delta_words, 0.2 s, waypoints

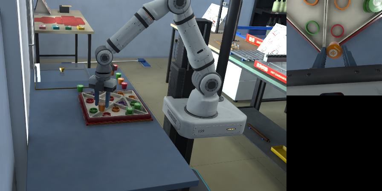R -131 605 1245, 0 100 0, 96 0 -27, 37. Base. Camera 1478, 4 40 91, 100 -9 0

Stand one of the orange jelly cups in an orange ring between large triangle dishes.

R right 28 down 4 away 46 tipaway 0 close 6 B500500500
